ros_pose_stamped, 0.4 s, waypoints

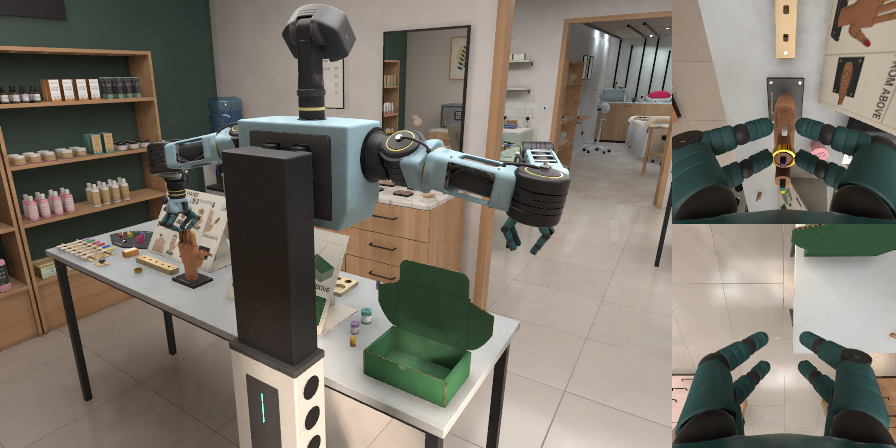R 340 -429 1115, 0 0 -100, 0 100 0, 31, tips 19 -24 131, 19 24 131, -19 24 131, -19 -24 131. L 154 714 981, -2 -1 -100, 100 -1 -2, 18, tips 19 17 108, 19 -17 107, -19 -18 108, -19 18 108. Base. Camera -795 -691 1515, 77 57 -30, 59 -81 -1
right_pose: {position: {x: 0.3395, y: -0.4291, z: 1.1152}, orientation: {x: 0.000, y: -1.000, z: 0.000, w: 0.001}}
right_gripper: {position: 0.0314}
right_thumb: {thumb_x: 0.0186, thumb_y: -0.0238, thumb_z: 0.1311}
right_index: {index_x: 0.0186, index_y: 0.0239, index_z: 0.1311}
right_middle: {middle_x: -0.0186, middle_y: 0.0239, middle_z: 0.1311}
right_ring: {ring_x: -0.0186, ring_y: -0.0239, ring_z: 0.1311}
left_pose: {position: {x: 0.1543, y: 0.7144, z: 0.9815}, orientation: {x: -0.710, y: -0.704, z: 0.012, w: 0.002}}
left_gripper: {position: 0.0176}
left_thumb: {thumb_x: 0.0186, thumb_y: 0.0171, thumb_z: 0.1076}
left_index: {index_x: 0.0186, index_y: -0.0167, index_z: 0.1068}
left_middle: {middle_x: -0.0186, middle_y: -0.0182, middle_z: 0.1081}
left_ring: {ring_x: -0.0186, ring_y: 0.0182, ring_z: 0.1080}
base: {forward: 0.0000, left: 0.0000, turn_left: 0.000}

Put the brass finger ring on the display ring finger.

right_pose: {position: {x: 0.3394, y: -0.4291, z: 1.1153}, orientation: {x: 0.000, y: -1.000, z: 0.000, w: 0.000}}
right_gripper: {position: 0.0315}
right_thumb: {thumb_x: 0.0186, thumb_y: -0.0239, thumb_z: 0.1307}
right_index: {index_x: 0.0186, index_y: 0.0240, index_z: 0.1306}
right_middle: {middle_x: -0.0186, middle_y: 0.0240, middle_z: 0.1306}
right_ring: {ring_x: -0.0186, ring_y: -0.0240, ring_z: 0.1306}
left_pose: {position: {x: 0.1545, y: 0.7141, z: 0.9496}, orientation: {x: -0.707, y: -0.707, z: 0.012, w: 0.002}}
left_gripper: {position: 0.0179}
left_thumb: {thumb_x: 0.0186, thumb_y: 0.0177, thumb_z: 0.1077}
left_index: {index_x: 0.0186, index_y: -0.0167, index_z: 0.1069}
left_middle: {middle_x: -0.0186, middle_y: -0.0157, middle_z: 0.1070}
left_ring: {ring_x: -0.0186, ring_y: 0.0156, ring_z: 0.1068}
base: {forward: 0.0001, left: -0.0001, turn_left: 0.000}
